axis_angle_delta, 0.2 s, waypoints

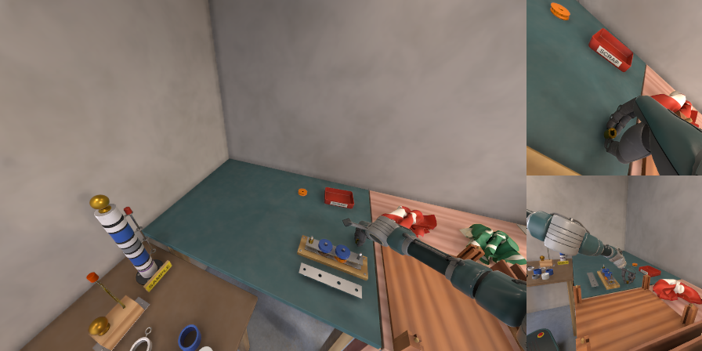R 590 -419 796, -1 0 -100, 91 -41 -1, 13, tips 14 33 124, 24 62 125, 6 59 124, -10 43 56, -22 42 51. Base. Camera 141 -7 1452, 82 -1 -57, -2 -100 0

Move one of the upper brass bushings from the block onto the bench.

position: 0.0 0.0 0.8; rotation: 0.38 -0.43 -0.82 0.7; gripper: 2.2; thumb: 0.0 -0.6 0.0; index: 0.0 0.6 0.0; middle: 0.0 0.7 0.0; ring: 0.0 -0.1 0.1; little: 0.1 -0.2 0.2
base: 0.0 0.0 0.0
